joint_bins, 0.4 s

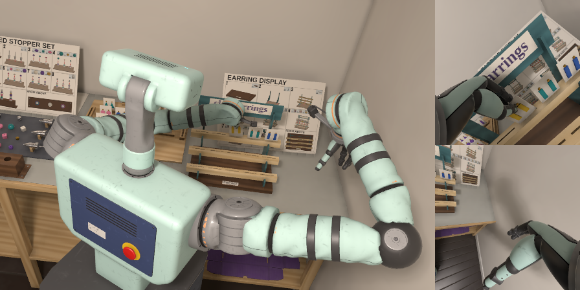R joints 77 102 -37 121 -125 128 -154, 358 -351 422, -23 13 -96, 84 -48 -26, 81, tips 13 -10 103, 18 89 104, 3 90 105. L joints 67 15 -46 76 44 -111 114, 625 24 204, 24 -2 -97, -89 -40 -22, 0, tips 14 -34 104, 18 -43 105, 3 -43 105. Torso joints 288. Base. Camera -461 -389 1089, 69 30 -65, 49 -87 11

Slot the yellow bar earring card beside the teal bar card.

128 128 128 128 128 128 128 255 128 128 128 128 128 128 128 128 128 148 103 131 76 135 110 130 1 128 128 128 128 128 128 128 128 128 128 128 128 128
